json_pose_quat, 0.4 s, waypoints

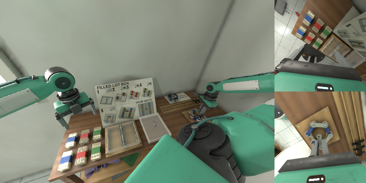R 131 -738 75, 0 0 -100, 73 -68 0, 12. L 497 -64 235, 0 0 -100, 0 -100 0, 110. Base. Camera 117 -63 589, 59 -56 -58, -69 -73 0
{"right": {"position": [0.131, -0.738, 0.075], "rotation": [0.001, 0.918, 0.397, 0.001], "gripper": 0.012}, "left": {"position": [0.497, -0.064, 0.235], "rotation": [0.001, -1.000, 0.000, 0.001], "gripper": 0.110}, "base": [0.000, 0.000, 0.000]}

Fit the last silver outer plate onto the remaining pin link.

{"right": {"position": [0.108, -0.708, 0.070], "rotation": [0.002, 0.850, 0.527, 0.000], "gripper": 0.000}, "left": {"rotation": [0.000, -1.000, 0.000, 0.001]}}
